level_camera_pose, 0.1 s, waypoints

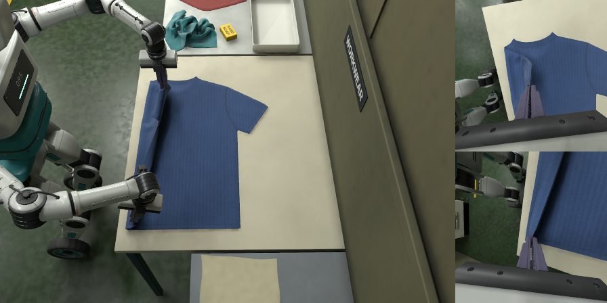R -313 1246 499, -34 94 0, 94 34 1, 4. L -244 1166 1010, 0 100 0, 100 0 1, 3. Base. Camera 1310, 0 85 52, 100 0 0
R422812375466594500594534501004 L439792502500600500600500501003 B500500500

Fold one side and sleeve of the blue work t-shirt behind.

R423813375463593500593537500000 L444796502500600500600500501000
